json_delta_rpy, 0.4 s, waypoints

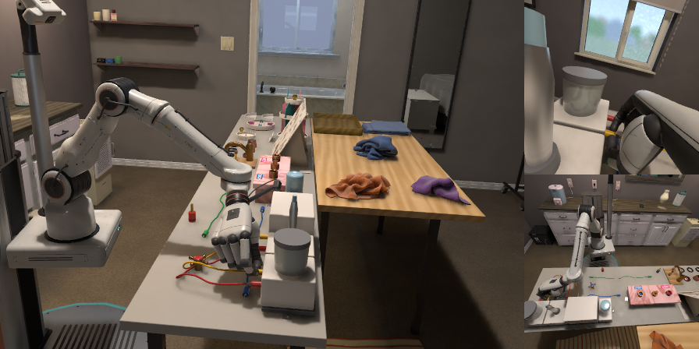R 642 -413 43, 29 -36 -89, -34 -90 25, 0, tips 23 52 154, 26 80 156, 9 64 89, -14 61 79, -32 60 72. Base. Camera 547 -1403 672, 9 94 -34, 100 -8 4

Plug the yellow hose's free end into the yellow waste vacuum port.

{"arm": {"position": {"x": 7.2, "y": 0.3, "z": 1.7}, "rotation": {"roll": -0.1, "pitch": -0.5, "yaw": -0.5}, "thumb": {"thumb_x": 4.2, "thumb_y": 15.6, "thumb_z": -7.9}, "index": {"index_x": 2.9, "index_y": -14.5, "index_z": -7.5}, "middle": {"middle_x": 0.0, "middle_y": 0.0, "middle_z": 0.1}, "ring": {"ring_x": -0.2, "ring_y": 0.3, "ring_z": -0.3}, "little": {"little_x": 0.5, "little_y": 0.0, "little_z": -0.1}}, "base": {"forward": 0.2, "left": -0.1, "turn_left": 0.0}}
